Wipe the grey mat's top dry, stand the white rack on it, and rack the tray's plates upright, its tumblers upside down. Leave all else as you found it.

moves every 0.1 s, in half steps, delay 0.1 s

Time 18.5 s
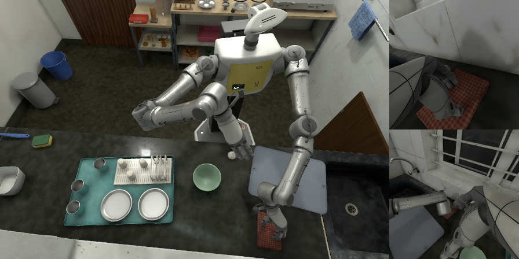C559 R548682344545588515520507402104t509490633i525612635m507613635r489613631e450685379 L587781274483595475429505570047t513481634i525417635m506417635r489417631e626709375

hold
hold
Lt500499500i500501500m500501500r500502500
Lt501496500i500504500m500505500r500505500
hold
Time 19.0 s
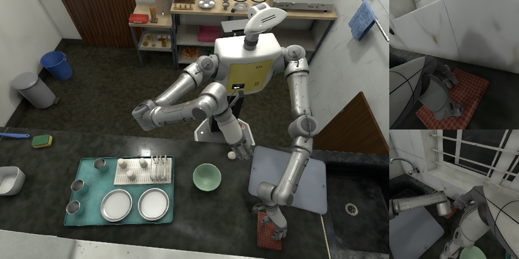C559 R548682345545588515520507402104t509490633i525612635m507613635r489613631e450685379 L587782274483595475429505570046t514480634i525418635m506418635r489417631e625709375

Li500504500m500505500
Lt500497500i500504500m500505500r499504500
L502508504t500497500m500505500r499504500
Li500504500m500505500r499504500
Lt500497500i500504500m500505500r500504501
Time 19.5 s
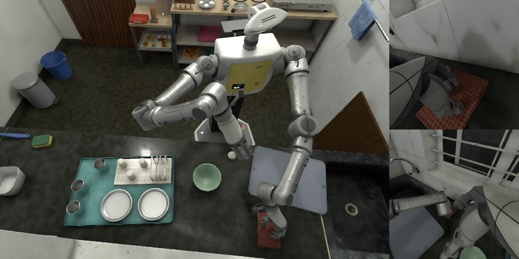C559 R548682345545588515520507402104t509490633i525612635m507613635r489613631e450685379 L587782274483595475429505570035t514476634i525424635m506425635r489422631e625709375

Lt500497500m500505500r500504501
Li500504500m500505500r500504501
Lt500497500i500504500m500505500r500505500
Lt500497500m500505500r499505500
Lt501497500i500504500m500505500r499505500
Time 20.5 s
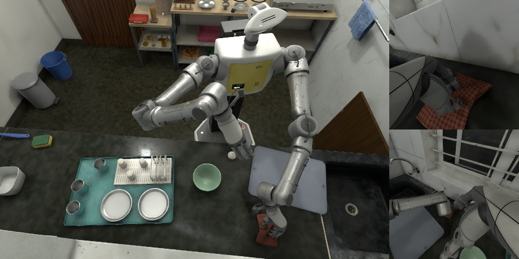C559 R548682345545588515520507402104t509490633i525612635m507613635r489613631e450685379 L587781274483595475429506570014t516468634i525436635m506439635r489434631e625709375

Li500504500m500505500r500504501
Lt501496500i500504500m500505500r499504501
Lt501496500i500505500m500505500r499504500
Lt501496500i500505500m500505500r499504500
Lt501495500i500505500m500502500r500504501
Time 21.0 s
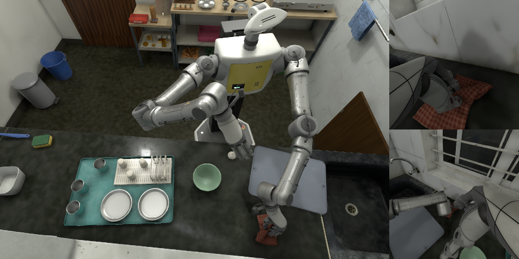C559 R548682345545588515520507402104t509490633i525612635m507613635r489613631e450685379 L587781274483595475429506570005t516465634i525442636m507445635r489441630e625709375

Lt501494500i500506499m500499500r500503501
Lt501491498i499505498m500503499r500504501
Lt503476492i497512495m499509497r500502499
Lt505464483i495519491m499513494r500504498
Lt505460481i494521490m499514493r500504498
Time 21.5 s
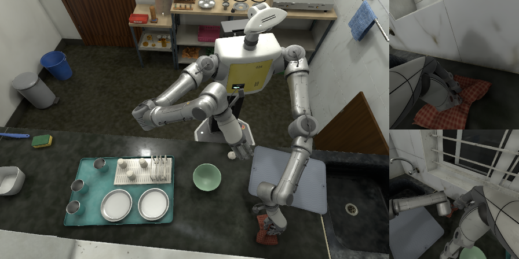C559 R548682345545588515520507402104t509490633i525612635m507613635r489613631e450685379 L587781274483595475429506570000t516463635i525446636m507446636r489446630e625709375

L502506504t505461480r500502499
L502488504t505460480i495522489
L502464507t505461481
L499432514498496499500t505462481
L493416531497492497500t505462481e525464492
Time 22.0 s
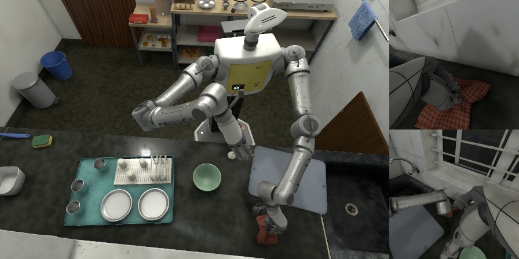C559 R548682344545588516520507402104t509490633i525612635m507613635r489613631e450685379 L587777275483595475428505570000t517461634i525445636m504448636r489449629e627708374

L482438560496480492500t505462481
L473472587494470488500t505462481
L466494599494466485500t505462481
L465500600494464485500t505462481
L465502600494464485500t505462481e432484501
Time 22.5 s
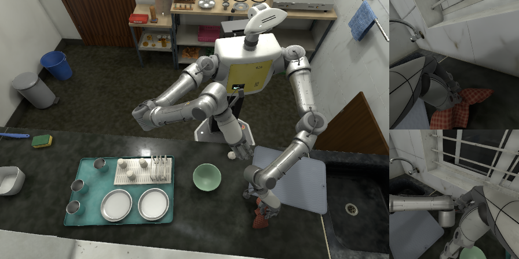C559 R547682345545588515520507402104t509490633i525612635m507613635r489613631e450685380 L581767292497595468416515552000t517461634i525445636m504448636r489449629e629701373

L468504600494464485500t505462481e419474504
L469502598494462485500t505462481e416486509
L467504597497462485500t505462481
L471516590497466485500t505462481
L477528576497472487500t505462481
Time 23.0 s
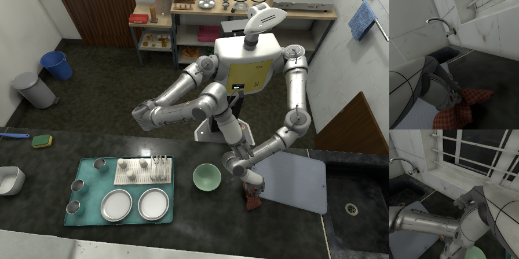C559 R548682345545588515520507402104t509490633i525612635m507613635r489613631e450685379 L573769317520592465407529523000t517461634i525445636m504448636r489449629e613698374

L485540550498482493500t505462481
L494546523t505462481
L501544508t505462481
L502538504500498500500t505462481
L502522504t505462481
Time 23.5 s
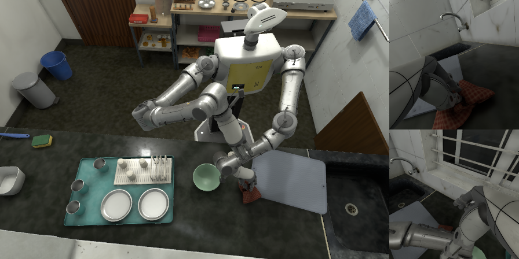C559 R548682344545588515520507402104t509490633i525612635m507613635r489613631e451685379 L571779325528590467406533512000t517460634i525445636m504448636r489449629e603706378

L502510504500500500500t505462481
Lt505462481
Lt505462481
Lt505462481
L510508500t505463481
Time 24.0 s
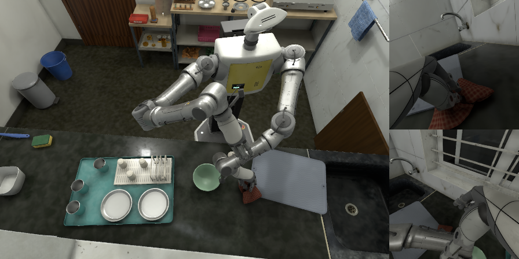C559 R548682345545588515520507402104t509490633i525612635m507613635r489613631e451685379 L571780325528590466407534511000t517460634i525445636m504448636r489449629e602708378

L547508489502498501500t505463481
L590508475500494500500t505462481e561488482
L619508465500492500500t505462481e569472479
L627508461500492500500t505463481e569474482
L627508461501492498500t505462481
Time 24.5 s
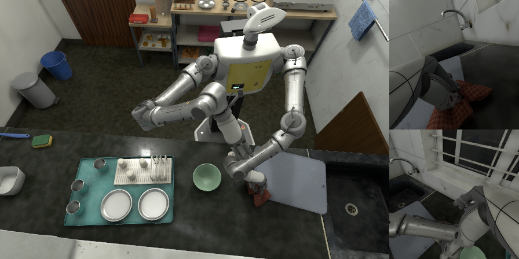C559 R547682345545588515520507402104t509490633i525612635m507613635r489613631e451685379 L587780320529590467406533508000t517460634i525445636m504448636r489449629e612704375

L624508464501492498500t505462481i494524488
L623508466501492498500t505462481
L624508464498492499500t505462481
L627508464500492497500t505462481
L626508466500492497500t505462481
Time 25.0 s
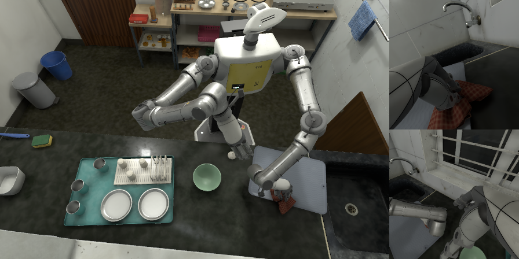C559 R547682345545588515520507402104t509490633i525612635m507613635r489613631e451685379 L617780311531590469406533502000t517460634i525445636m504448636r489449629e632699373

L624508464500492497500t505462481
L624508464498492499500t505462481
L627508464498492499500t505462481
L626508466500494497500t505462481
L625508467500494497500t505462481
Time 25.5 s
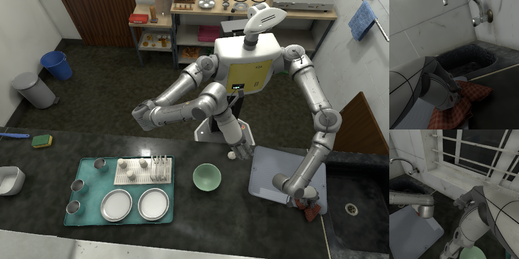C559 R547682345545588515520507402104t509490633i525612635m507613635r489613631e451685379 L647780302533590471406533496000t517460634i526445636m504448636r489449629e647698375

L618508475500494497500t505462481
L594508525t505462481
L555508575500496500500t505462481e579486523
L489508584500500500500t505463481
L427508564502504501500t505463481
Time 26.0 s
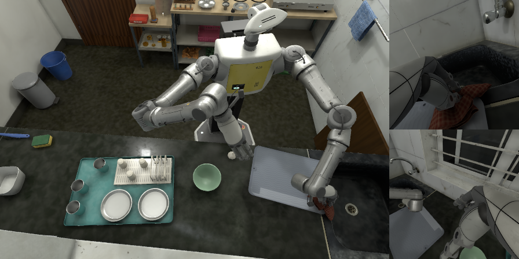C559 R548682344545588516520507402104t509490633i525612635m506613635r489613631e450685379 L667780307534590472406533492000t517460634i526445636m504448636r489449629e662696379

L390506547504506501500t505463481
L379506541504506501500t505464481
L378506540503506500500t505464481
L380506539502508501500t505464481
L382506541503508503500t505464481e423510484
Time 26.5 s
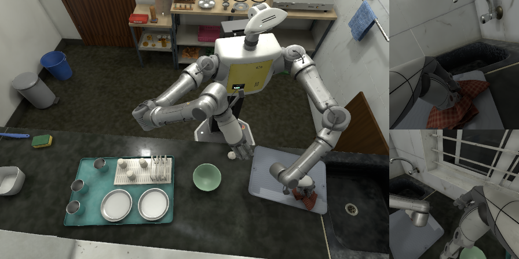C559 R548682344545588515520507402104t509490633i525612635m507613635r489613631e450685379 L640780318533590471406534497000t517459634i526444636m504447636r489449629e654695376

L382506541503508503500t505464481e407492484
L379506541503508503500t505464481e398486486
L379506541503508503500t505464481e395488492
L381506542502508501500t505464481e400496499
L383506542500508503500t505464482
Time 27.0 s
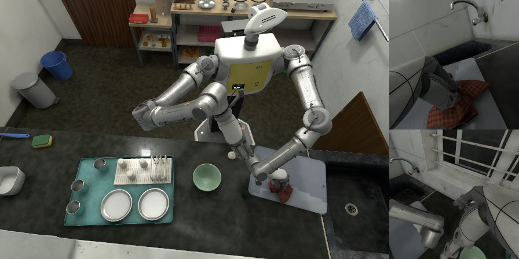C559 R548682345545588515520507402104t509490633i525612635m507613635r489613631e450685379 L610780326531590470406534504000t517459634i526444636m504446636r489449629e632692373

L383506542500508503500t505464482
L383506542503510503500t505464482
L381506542503510503500t505464482
L390506547500508503500t505464481
L441506573500506503500t505464482e456504510
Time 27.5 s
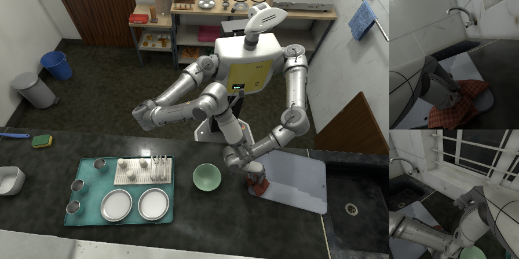C559 R548682345545588515520507402104t509490633i525612635m507613635r489613631e450685379 L581780336528590468406533511000t517458634i526444636m504446636r489449629e610694374

L501506591502504504500t504464482e489472501
L564506557503498503500t505464481e529458490
L601504505503492503500t505464481e561468485
L620506474504490501500t505464481
L627508461503490500500t505464481
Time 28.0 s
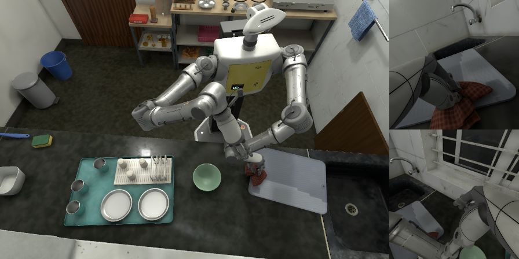C559 R547682345545588515520507402104t509490633i525612635m507613635r489613631e451685379 L588780346527591468406531510000t517459634i526444636m504447636r489449629e610688374

L624508464501490498500t505464481
L623508466501490498500t505464481
L623508466500490497500t505464481
L624508464500490497500t505464481
L626510463500492497500t505464481
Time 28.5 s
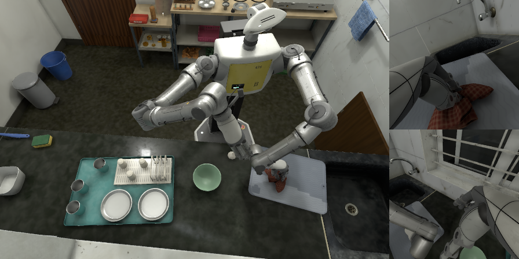C559 R547682345545588515520507402104t509490633i525612635m507613635r489613631e451685379 L618780337529591470405531502000t517459634i526444636m504447636r489449629e632683373

L626510463500492497500t505464481
L626508466500492497500t505464482e578508512
L626508466500492497500t505464482e574510514
L626510466500492497500t505464482e565512515
L624510464500492497500t505464482
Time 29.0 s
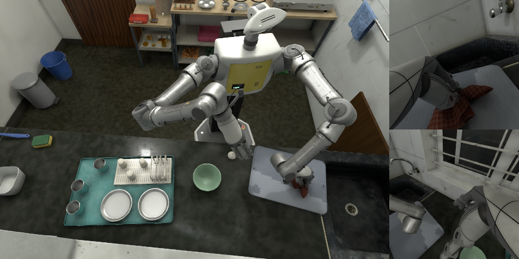C559 R548682345545588515520507402104t509490633i525612635m507613635r489613631e451685379 L648780328532591472405532496000t517459634i526444636m504448636r489449629e652681376

L623508466500492497500t505464482
L619508468498494499500t505464482
L580508480498496499500t505464482
L536508493t505464482
Lt505464482
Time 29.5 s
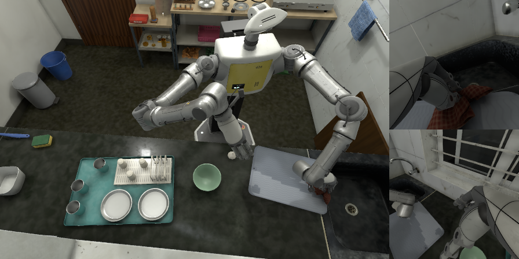C559 R548682345545588515520507402104t509490633i525612635m507613635r489613631e451685379 L672780321534590474406532491000t517459634i526444636m504447636r489449629e665681380

L506510502t505464482
L510510510t505464482
L521508548500498500500t505464482
L524510584t505464481
L482508586502500501500t505464481
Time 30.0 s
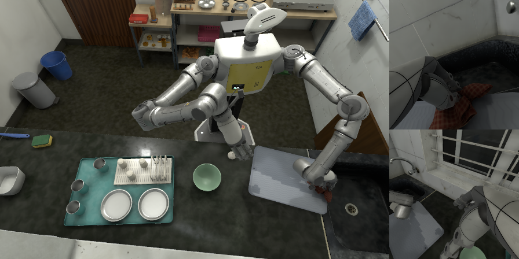C559 R547682344545588516520507402104t509490633i525612635m507613635r489613631e450685379 L674780326534590473406533490000t517459634i526444636m504447636r489449629e667680381

L424506565504502501500t505464482
L388506548504506501500t504464482
L379506541504508501500t504464482
L380506539503508503500t504465482
L382506541503508503500t504465482
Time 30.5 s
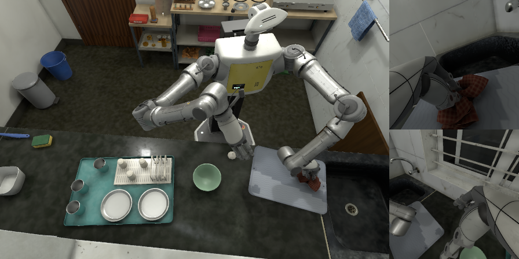C559 R548682344545588515520507402104t509490633i525612635m507613635r489613631e451685379 L653780340533591473406532494000t517458634i526444636m504447636r489449629e661679379

L383506542503508503500t504465482
L383506542503508503500t504465482
L382506541503510503500t504465482
L382506541502510501500t504465482e409518488
L381506542500510503500t504465482e393504493
